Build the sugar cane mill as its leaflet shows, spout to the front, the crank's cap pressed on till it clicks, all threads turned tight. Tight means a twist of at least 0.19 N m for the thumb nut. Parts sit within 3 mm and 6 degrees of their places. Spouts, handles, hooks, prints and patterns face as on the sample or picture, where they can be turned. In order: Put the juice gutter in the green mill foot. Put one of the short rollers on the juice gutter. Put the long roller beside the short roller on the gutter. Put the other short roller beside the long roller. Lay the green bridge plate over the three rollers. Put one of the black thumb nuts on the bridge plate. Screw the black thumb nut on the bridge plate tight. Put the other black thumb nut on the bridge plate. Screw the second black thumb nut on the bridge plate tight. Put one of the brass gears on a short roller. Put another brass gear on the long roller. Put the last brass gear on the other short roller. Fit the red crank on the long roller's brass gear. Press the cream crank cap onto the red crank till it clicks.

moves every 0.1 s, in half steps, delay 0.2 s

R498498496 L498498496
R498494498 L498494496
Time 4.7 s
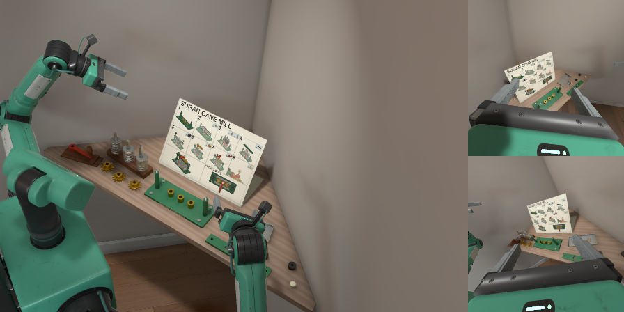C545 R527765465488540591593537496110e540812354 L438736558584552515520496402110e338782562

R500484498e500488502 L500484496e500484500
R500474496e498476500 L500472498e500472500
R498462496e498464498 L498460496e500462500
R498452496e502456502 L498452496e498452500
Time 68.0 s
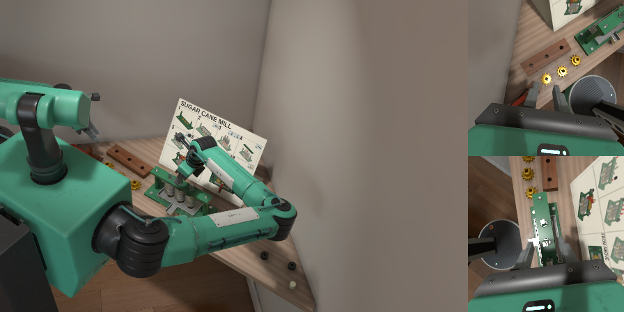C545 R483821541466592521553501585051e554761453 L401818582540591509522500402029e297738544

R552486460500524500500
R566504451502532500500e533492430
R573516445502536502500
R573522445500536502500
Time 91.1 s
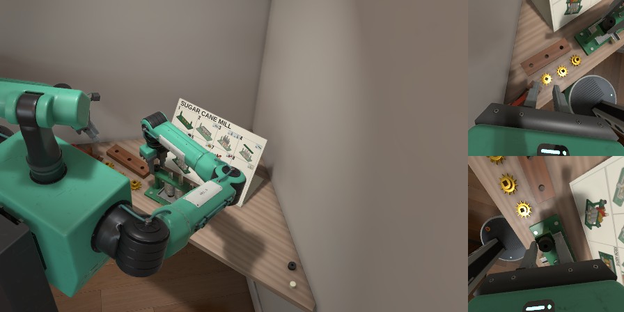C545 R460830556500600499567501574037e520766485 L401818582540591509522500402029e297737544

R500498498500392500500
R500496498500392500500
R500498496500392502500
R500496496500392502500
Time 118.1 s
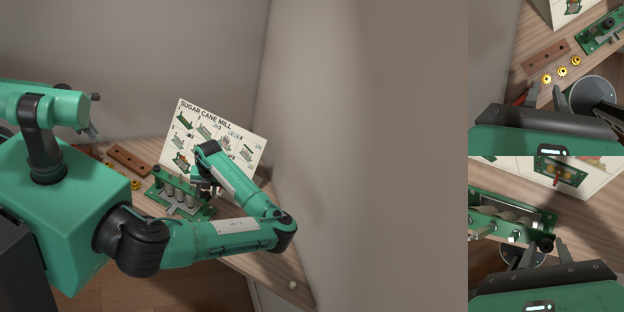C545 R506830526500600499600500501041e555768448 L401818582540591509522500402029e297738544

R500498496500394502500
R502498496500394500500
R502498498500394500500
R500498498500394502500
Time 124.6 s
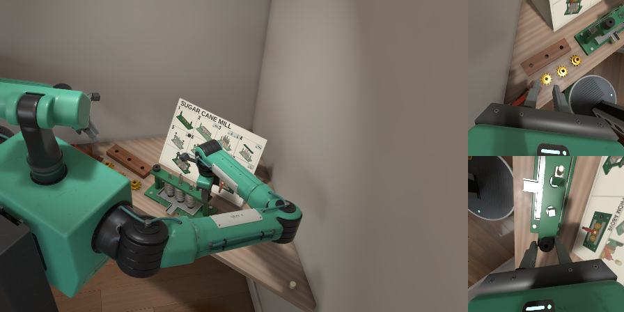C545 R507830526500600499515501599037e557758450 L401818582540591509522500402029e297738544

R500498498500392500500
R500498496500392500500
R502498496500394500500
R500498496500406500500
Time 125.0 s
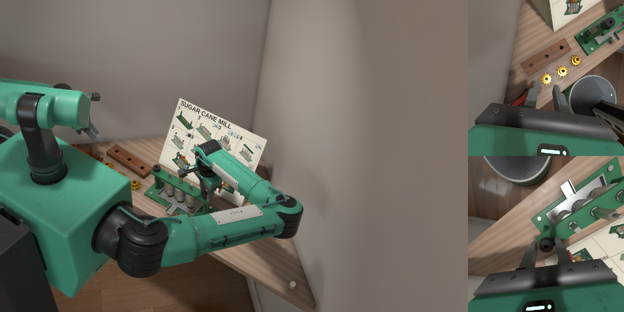C545 R506830526500600500437500578037e557755451 L401818582540591509522500402029e297738544

R500498498500428500463
R500498498500488500500
R500498498500548500500
R502498498500586500500
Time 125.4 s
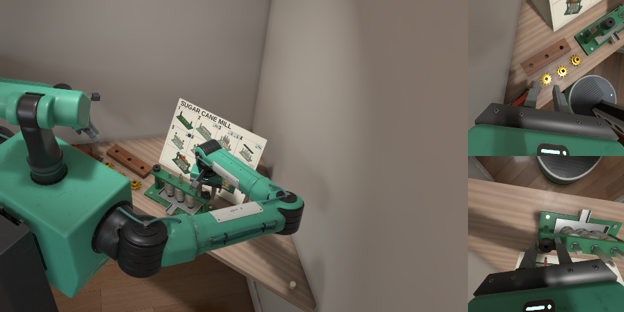C545 R507830526500600500402500519035e558752452 L401818582540591509522500402029e297738544

R502498498500602500500e498508500
R502498496500608500500
R502498496500610500500
R502498496500610500500
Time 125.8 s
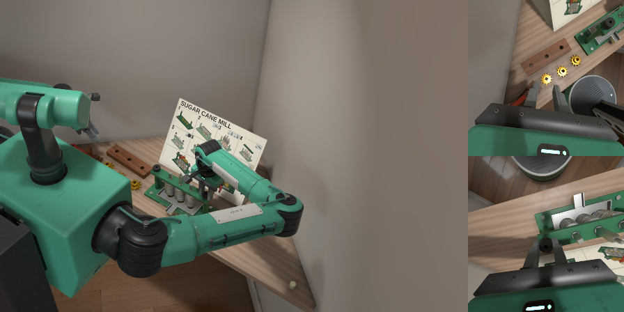C545 R506830526500600500426500567026e558754451 L401818582540591509522500402029e297738544

R502498496500608500500
R502498496500608500500
R502498496500608500500
R502498496500608500500
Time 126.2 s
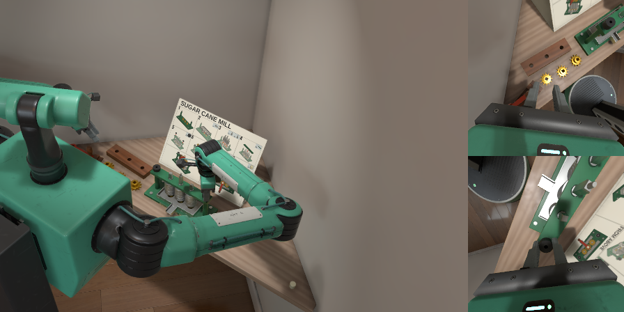C545 R506830526500600500501500600026e557758450 L401818582540591509522499402029e297738544

R502498496500610500500
R502498496500610502500
R502498496500608502500
R502498496500608502500
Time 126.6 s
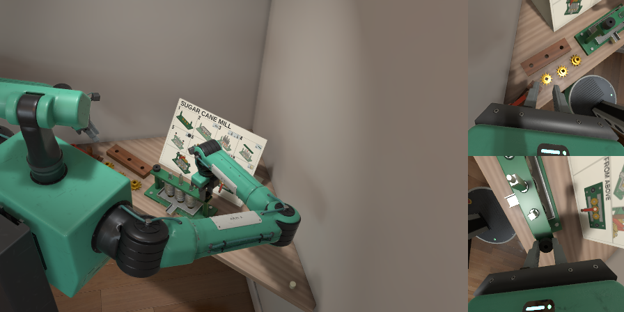C545 R506830526500600500575500567026e556762449 L401818582540591509522499402029e297738544

R502498496500608502500
R502498496502610502500
R502498496502610500500
R502496496502608500500
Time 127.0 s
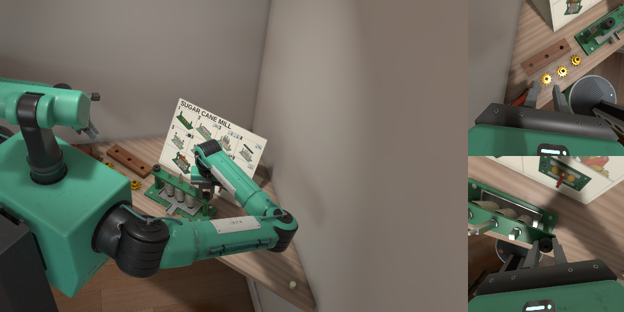C545 R506830526500600499600500490026e555767447 L401818582540591509522499402029e297738544

R502496496502608500500e492520496
R502496496502608500500
R502496496502606500500
R502496496502596500500
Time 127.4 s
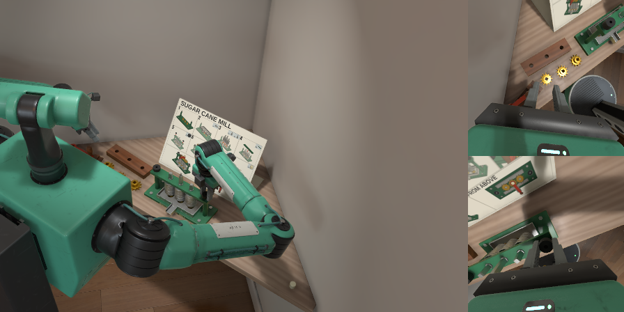C545 R506830526500600499559499420026e553773446 L401818582540591509522499402029e297738544

R502496496502578500500
R502496496502544500500
hold
hold
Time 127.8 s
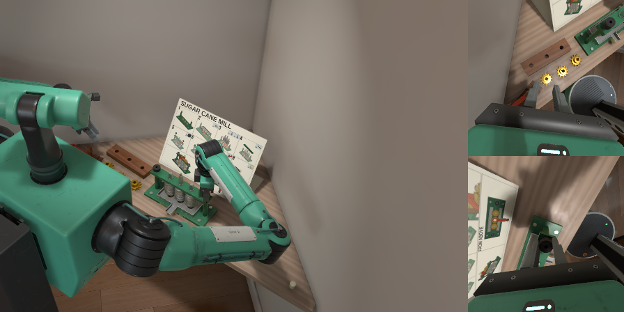C545 R506830526499600499492499400026e551778445 L401818582540591509522499402029e297738544

R500498496500500500500
hold
hold
hold
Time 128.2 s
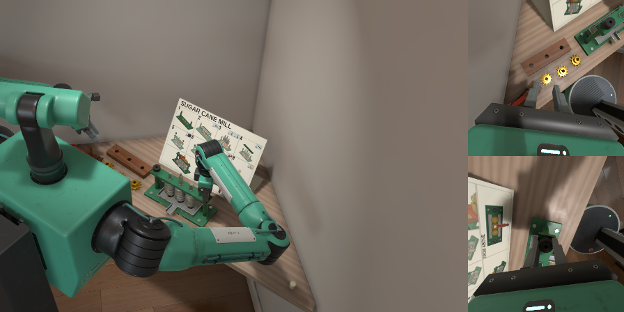C545 R506830526499600499485499401026e551778445 L401818582540591509522500402029e297738544

R500498498500500500500
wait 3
R500498498500494500511
R502498496502466498500
R502496496502436498500
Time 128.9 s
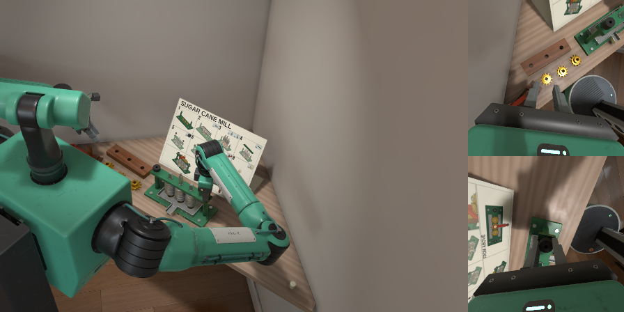C545 R506830526499600499486499401026e550778445 L401818582540591509522500402029e297738544

R500496496500412500500
R500498498500398500500
R500500498500392500500
R500498498500392500500
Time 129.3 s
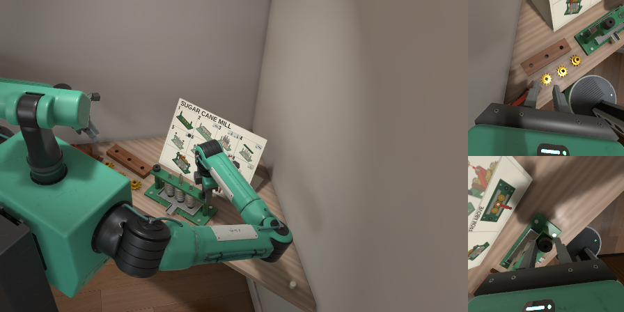C545 R507830526500600499538499408037e552775445 L401818582540591509522500402029e297738544

R500498498500392500500
R500498496500392500500
R502498496500392500500
R502498498500392500500
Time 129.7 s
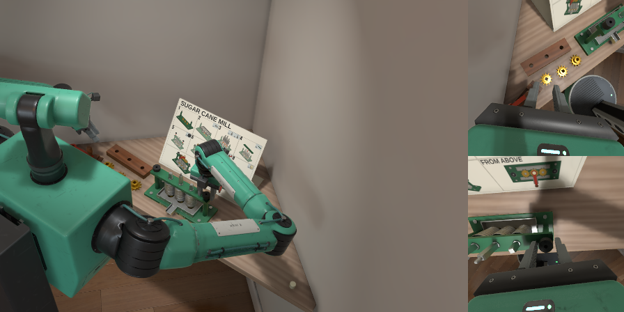C545 R506830526500600499594500466037e554769447 L401818582540591509522500402029e297738544

R500498498500392500500
R500498498500392502500
R500498496500390502500
R500498496500392500500
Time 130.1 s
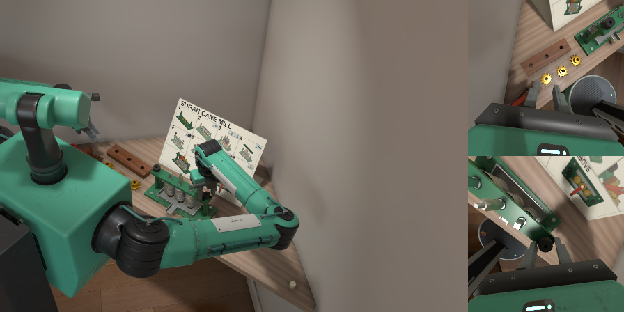C545 R506830526500600499588500547037e556764448 L401818582540591509522500402029e297738544

R500498498502392500500
R500498498500392500500
R500498496500392500500
R500498498500390500500e502476510
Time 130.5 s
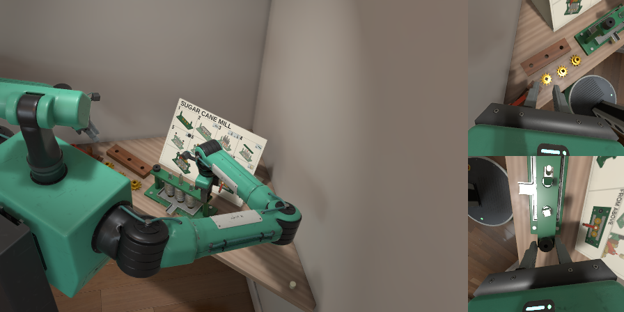C545 R507830526500600500525500597037e557760449 L401818582540591509522500402029e297738544

R500498498500392500500
R500498498500392500500
R500500496500392500500
R502498498500394500500
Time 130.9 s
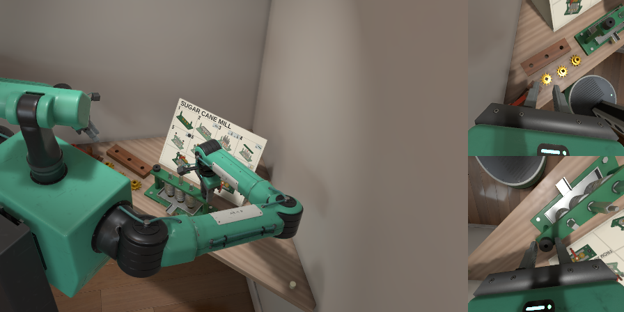C545 R506830526500600499445500584037e557755451 L401818582540591509522500402029e297737544

R500498498500404500500
R500498498500428500463
R500498496500488500500
R500498496500550500500
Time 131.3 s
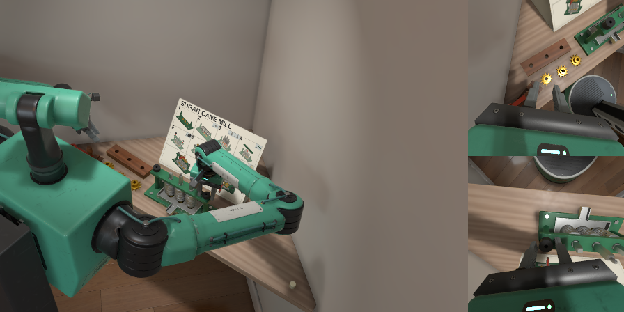C545 R506830526500600500403500524037e558752452 L401818582540591509522500402029e297737544

R502498496500586500500
R502498496500602500500
R502498496500608500500
R502498496500608500500
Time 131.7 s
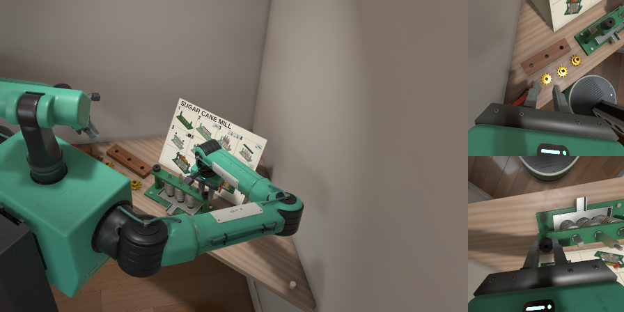C545 R506830526500600500420500560026e558753451 L401818582540591509522499402029e297737544

R502498496500608500500e498512498
R502498496500610500500
R502498496500610500500
R502498496500608500500
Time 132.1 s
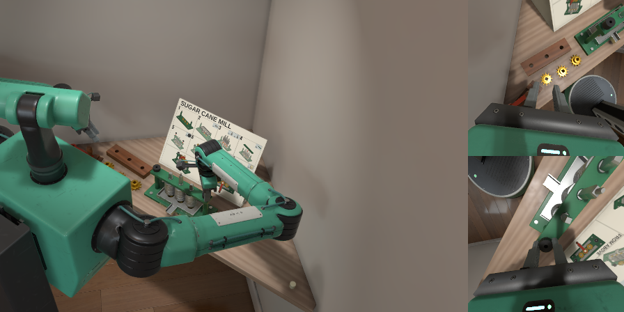C545 R506830526500600499490501599026e557757450 L401818582540591509522499402029e297737544

R502498496500608500500
R502498496500608500500
R502496496500610500500
R502496496500610500500
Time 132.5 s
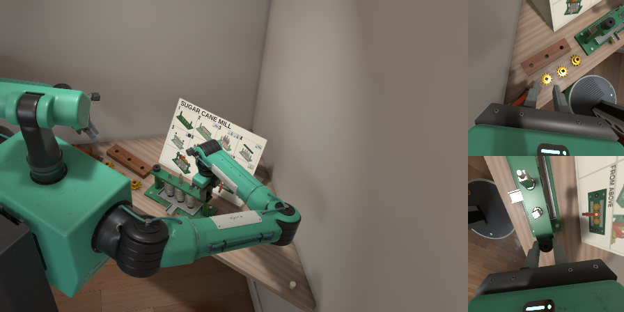C545 R506830526500600499567501574026e556761449 L401818582540591509522499402029e297738544

R502496496500608500500
R502496496500608500500
R502496496500608500500
R502496496500608500500
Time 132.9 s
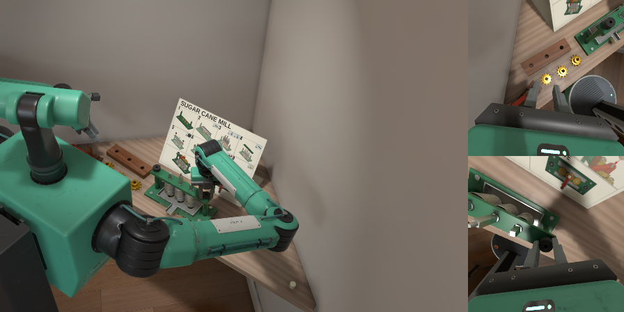C545 R506830526500600499600500500026e555766448 L401818582540591509522499402029e297738544

R502496496500610500500
R502496496500610500500
R502496496500608500500e492520498
R502496496500606500500
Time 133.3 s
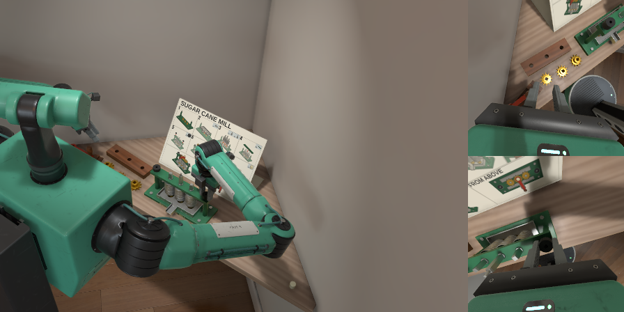C545 R506830526500600499567500426026e553772446 L401818582540591509522499402029e297738544

R502496496500594500500
R502496496500572500511
R502496496500512500500
R500496498500452500500
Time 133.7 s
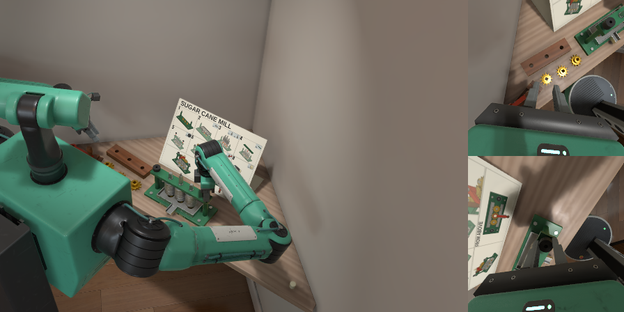C545 R506830526500600499499499400026e552777445 L401818582540591509522499402029e297738544

R500498498500414500500
R500498498500398500500
R500500498500392500500
R500498498502392500500
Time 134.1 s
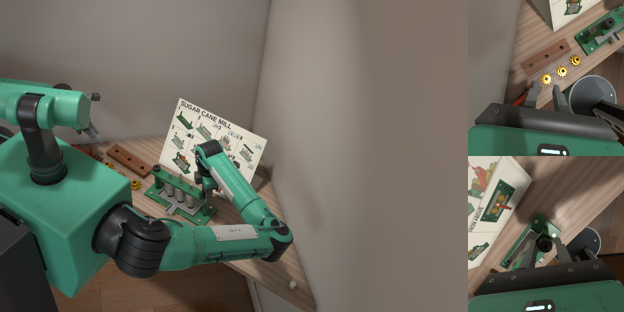C545 R507830526500600499538499408037e552775445 L401818582540591509522500402029e297738544

R500498498502392500500
R500498496500392500500
R500498498500392500500
R500498498500392500500
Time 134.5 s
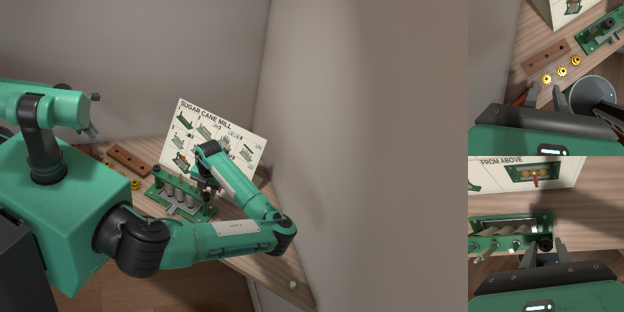C545 R506830526500600500594500466037e554769447 L401818582540591509522500402029e297738544

R502498496500392500500
R502498496500392500500
R500498498500390500500
R498498498500390500500
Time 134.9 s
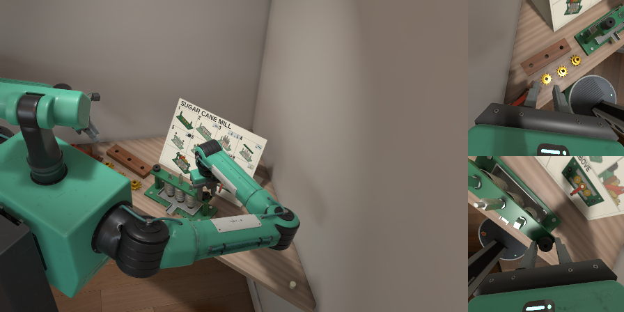C545 R507830526500600499589500546037e556764448 L401818582540591509522499402029e297738544

R500498498500392500500e504472510
R500498498500392500500
R500498498500392500500
R500500496500392500500
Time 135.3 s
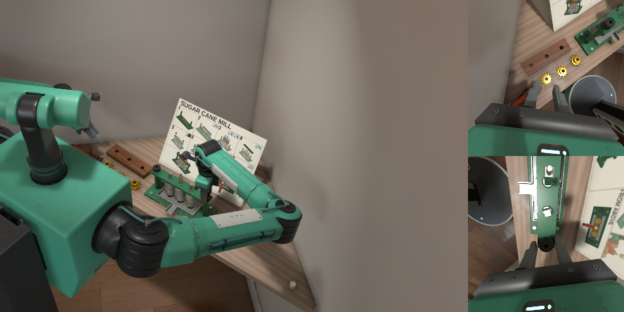C545 R507830526500600500525500597037e557759449 L401818582540591509522500402029e297738544

R502498496500392500500
R500498496500392500500
R500498498500392500500
R500498498498394500500
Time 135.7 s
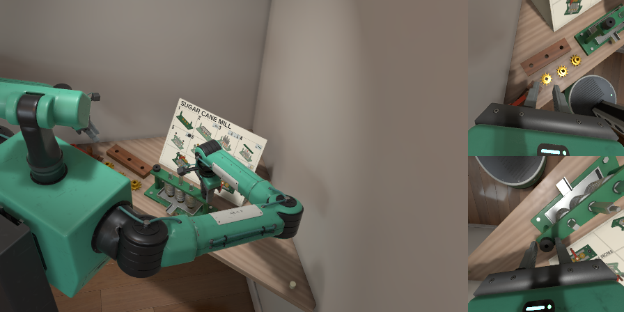C545 R507830526500600500445500584037e557755451 L401818582540591509522500402029e297738544

R500498498500406500500
R500498498500422500500
R502498496500454500500
hold
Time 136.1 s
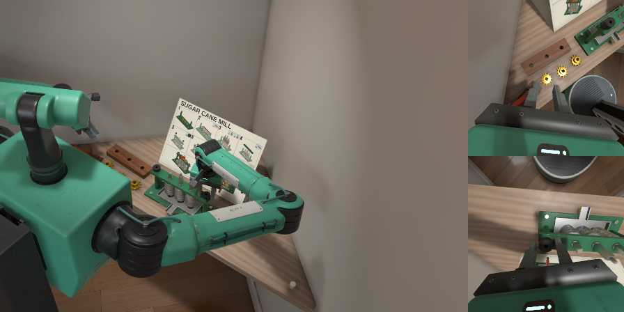C545 R506830526500600500403500524037e558752452 L401818582540591509522499402029e297738544

hold
hold
R500498498500530500463
R500498498500564500500
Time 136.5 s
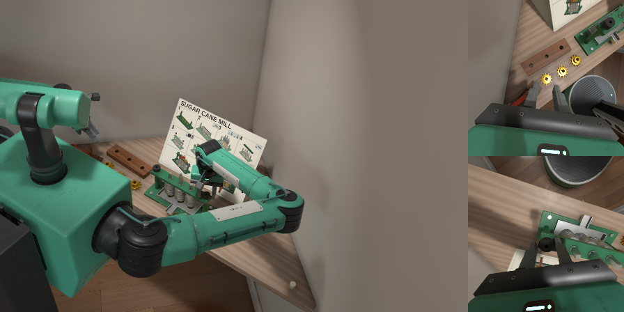C545 R507830526500600500401500511037e558751452 L401818582540591509522500402029e297738544

R500500498500584500500
R502500496500596500500
R502498496500602500500
R502498496500602500500
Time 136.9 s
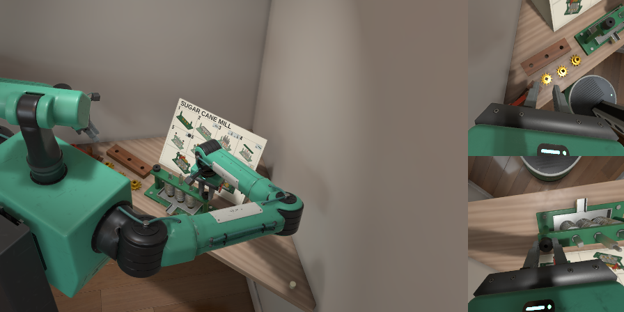C545 R506830526500600499418500557027e558753451 L401818582540591509522500402029e297738544

R502498496500602500500
R502498496500602500500
R502498496500602500500e496512500
R502498496500602500500
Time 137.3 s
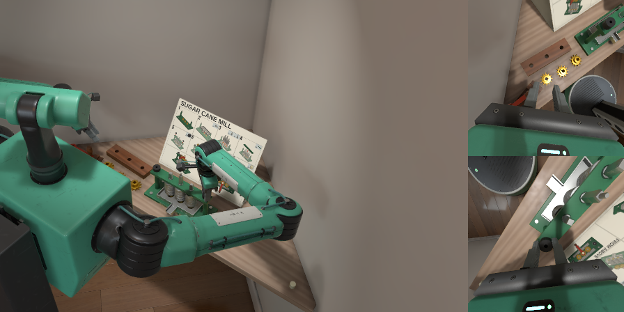C545 R506830526500600500482500598027e557757450 L401818582540591509522499402029e297738544

R502498496500602500500
R502498496500602500500
R502498496500602500500
R502498496500602500500
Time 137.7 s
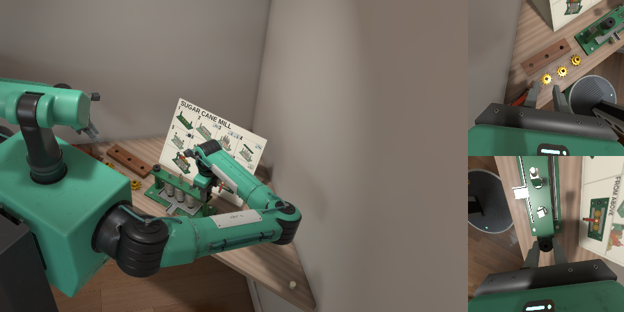C545 R506830526500600500557500582027e557760449 L401818582540591509522499402029e297737544

R502498496500602500500
R502498496500602500500
R502498496500602500500
R502498496500600500500
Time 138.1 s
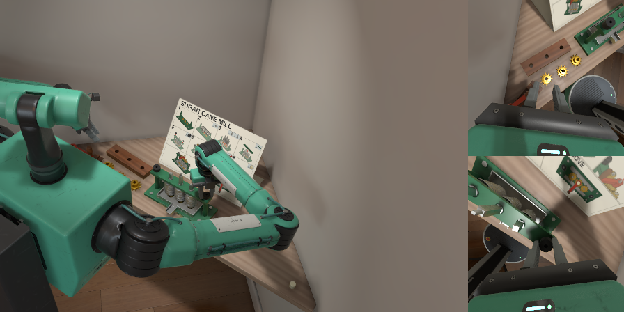C545 R506830526500600499598500518027e556765448 L401818582540591509522499402029e297737544

R502498496500590500500
R502498496500578500500
R502498496500568500500e496510500
R502498496500562500500
